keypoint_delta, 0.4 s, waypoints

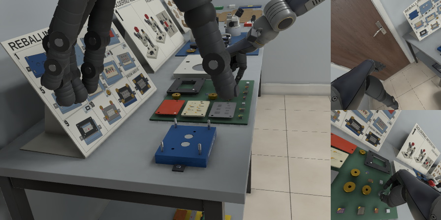R 172 357 980, -8 99 6, -80 -10 59, 6, tips 15 32 125, 15 62 125, 7 43 75, -10 40 66, -21 39 60. L -20 88 248, 0 100 0, 96 0 -29, 96, tips 15 12 123, 21 -106 124, 4 -106 125, -13 -107 122, -28 -104 102. Base. Camera 390, -4 41 91, 100 9 0

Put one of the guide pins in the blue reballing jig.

R500500500495500504505501497t500506500i501495500m500500500r500500500l500500500 L500500500500500500500500500 B500500500
